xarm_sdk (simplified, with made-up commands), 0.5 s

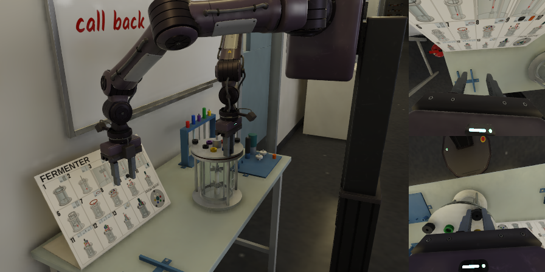R 325 33 235, 0 0 -100, 14 99 0, 22. L 537 350 239, 0 0 -100, -29 -96 0, 44. Base. Camera -51 1050 691, 39 -85 -34, -91 -41 -2
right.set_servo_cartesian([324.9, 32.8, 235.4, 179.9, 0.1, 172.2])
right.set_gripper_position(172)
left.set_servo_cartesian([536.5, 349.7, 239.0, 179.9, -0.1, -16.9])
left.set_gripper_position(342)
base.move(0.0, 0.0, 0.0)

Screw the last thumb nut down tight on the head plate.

right.set_servo_cartesian([324.9, 32.4, 235.8, 180.0, 0.1, 137.1])
right.set_gripper_position(0)
left.set_servo_cartesian([536.7, 349.2, 239.2, 179.9, -0.1, -16.9])
base.move(0.0, -0.1, 0.0)
